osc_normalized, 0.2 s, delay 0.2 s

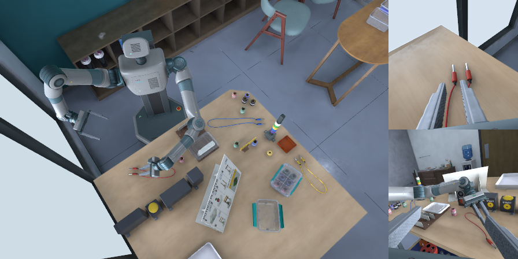R 411 -332 309, 50 84 -21, 78 -54 -33, 128. L 675 -169 67, -13 -73 -67, -98 18 0, 28. Base. Camera 1199 113 1786, -40 8 -91, 22 97 -2

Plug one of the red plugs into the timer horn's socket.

[0.000, 0.000, 0.000, 0.000, 0.000, 0.000, -1.00, -0.014, -0.053, -0.035, 0.000, 0.000, 0.000, 0.56, 0.000, 0.000, 0.000]
